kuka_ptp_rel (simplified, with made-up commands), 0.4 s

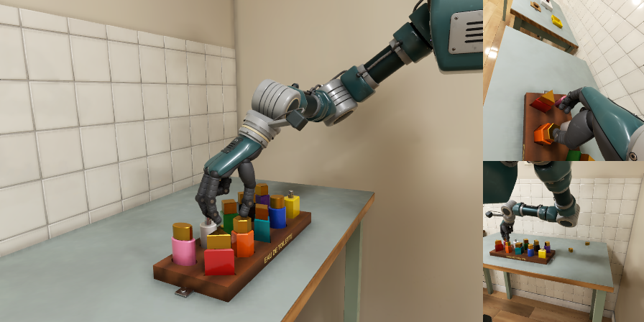R joints 53 5 -86 97 30 -64 39, 406 235 108, 1 0 -100, 59 81 1, 38, tips 15 19 124, 23 73 125, 6 73 125, -10 40 66, -21 39 59. Torso joints 846. Base. Camera 84 750 316, 49 -85 -18, -87 -49 -3

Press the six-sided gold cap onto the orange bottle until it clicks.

PTP_REL {A1 -0.63, A2 -0.27, A3 -0.21, A4 -1.48, A5 -0.14, A6 1.08, A7 -0.27}
GRIP(36.4)
